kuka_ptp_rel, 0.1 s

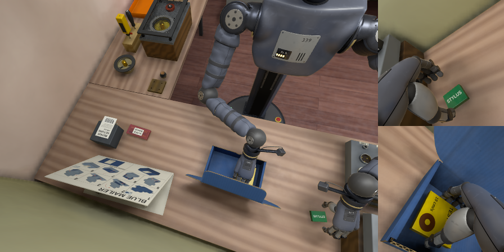R joints 33 13 -53 97 4 -85 53, 538 -21 35, 0 0 -100, 100 0 0, 81, tips 15 0 126, 21 95 126, 4 96 125, -13 95 121, -28 94 107. L joints 51 50 -62 94 37 -64 56, 611 294 75, 0 0 -100, -99 -17 0, 66, tips 15 -6 124, 21 -87 125, 4 -87 125, -12 -88 122, -28 -90 109. Torso joints 724. Base. Camera 716 -125 929, -33 -23 -91, -33 94 -11

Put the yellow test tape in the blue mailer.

R: PTP_REL {A1 -0.26, A2 -0.08, A3 -0.14, A4 -0.62, A5 -0.29, A6 0.70, A7 0.11}
R: GRIP(66.0)
L: PTP_REL {A1 -0.01, A2 0.02, A3 0.01, A4 -0.05, A5 0.04, A6 0.06, A7 -0.04}
L: GRIP(66.7)
